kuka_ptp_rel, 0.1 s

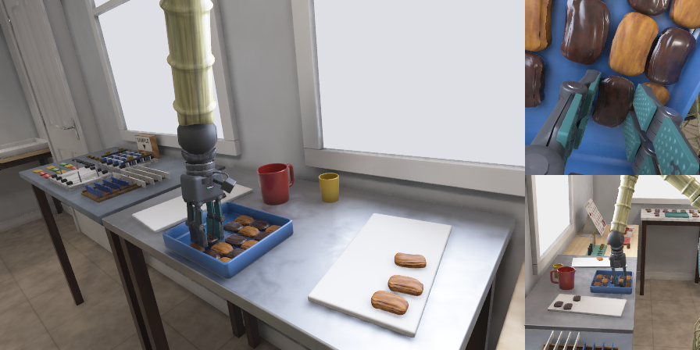R joints 131 11 21 122 -51 -28 -34, 576 -113 32, -11 1 -99, -99 -1 11, 35. Torso joints 711. Base. Camera 193 -710 391, 67 68 -32, 68 -73 -12

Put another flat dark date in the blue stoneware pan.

PTP_REL {A1 -0.01, A2 0.10, A3 -0.12, A4 -0.12, A5 0.61, A6 -0.04, A7 -0.72}
GRIP(50.3)
